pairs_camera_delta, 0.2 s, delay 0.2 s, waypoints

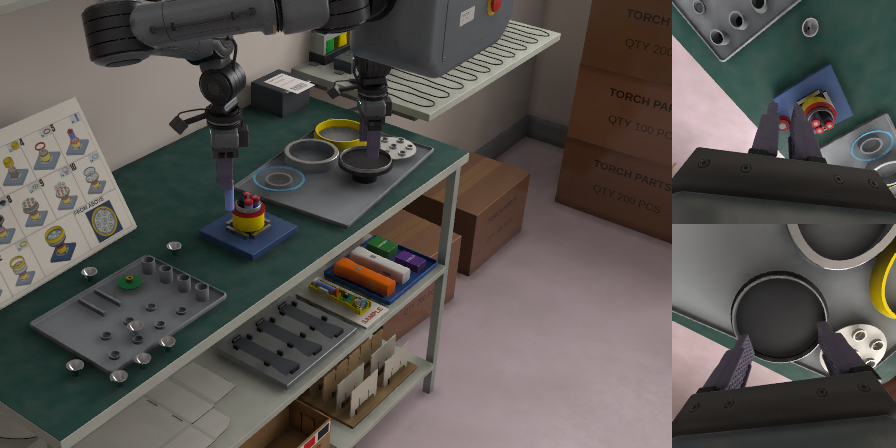R 77 -185 2279, -3 85 52, -16 -52 84, 78. L -218 -85 1910, -4 85 52, -18 -52 83, 17. Base. Camera 1125, 4 -85 -53

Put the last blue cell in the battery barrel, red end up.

R: position x=+0 y=+0 z=+0 | L: position x=+16 y=-37 z=+76 rotation rx=+0.4 ry=-0.3 rz=+0.5 grip=-3 | base forward=+0 left=+0 turn_left=+0.0
